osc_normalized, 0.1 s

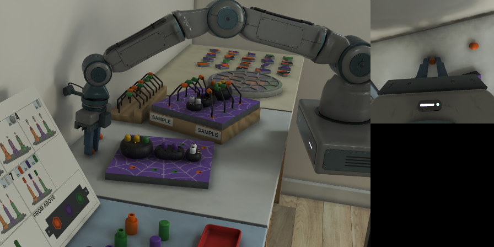R 757 136 816, 8 -3 -100, -32 -95 0, 21. Base. Camera 465 1450 1419, 3 -93 -36, -100 -5 5

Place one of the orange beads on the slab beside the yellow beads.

[0.000, 0.000, 0.000, 0.000, 0.000, 0.000, 1.00, 0.000, 0.000, 0.000]
